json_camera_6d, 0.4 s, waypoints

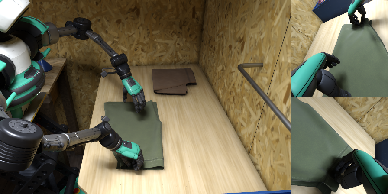R -58 267 976, 0 84 54, 99 -9 15, 4, tips 15 39 122, 21 57 124, 4 60 124, -13 61 121, -28 63 109. L -69 38 1183, -3 81 59, -67 -45 59, 85, tips 15 3 125, 21 -97 126, 4 -97 126, -12 -97 122, -28 -98 106. Base. Camera 773, -2 -84 -54
{"right": {"position": [-0.058, 0.267, 0.976], "rotation": [-0.170, -0.528, 0.832, 0.985, -0.087, 0.146], "gripper": 0.004, "thumb": [0.015, 0.039, 0.122], "index": [0.021, 0.057, 0.124], "middle": [0.004, 0.060, 0.124], "ring": [-0.013, 0.061, 0.121], "little": [-0.028, 0.063, 0.109]}, "left": {"position": [-0.069, 0.038, 1.183], "rotation": [-0.738, 0.384, -0.555, -0.675, -0.450, 0.585], "gripper": 0.085, "thumb": [0.015, 0.003, 0.125], "index": [0.021, -0.097, 0.126], "middle": [0.004, -0.097, 0.126], "ring": [-0.012, -0.097, 0.122], "little": [-0.028, -0.098, 0.106]}, "base": [0.000, 0.000, 0.000]}

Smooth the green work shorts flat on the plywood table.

{"right": {"position": [-0.064, 0.269, 0.975], "rotation": [-0.170, -0.528, 0.832, 0.985, -0.089, 0.145], "gripper": 0.028, "thumb": [0.015, 0.025, 0.125], "index": [0.021, 0.068, 0.126], "middle": [0.004, 0.067, 0.125], "ring": [-0.013, 0.066, 0.121], "little": [-0.028, 0.068, 0.109]}, "left": {"position": [-0.069, 0.038, 1.183], "rotation": [-0.736, 0.384, -0.557, -0.676, -0.450, 0.583], "gripper": 0.086, "thumb": [0.015, 0.004, 0.125], "index": [0.021, -0.097, 0.126], "middle": [0.004, -0.098, 0.126], "ring": [-0.012, -0.097, 0.122], "little": [-0.027, -0.098, 0.106]}, "base": [0.000, 0.000, 0.000]}
